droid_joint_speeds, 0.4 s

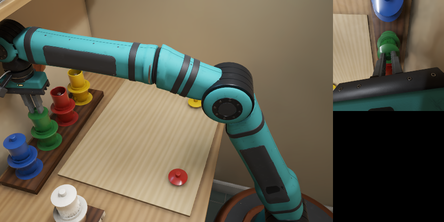R joints -25 23 62 0 95 85, 804 343 173, -1 0 -100, 87 50 -1, 15. Camera 125 653 768, 41 -60 -69, -83 -56 0

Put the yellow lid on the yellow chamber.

[0.00, 0.00, 0.01, 0.00, -0.02, 0.00, 0.69]
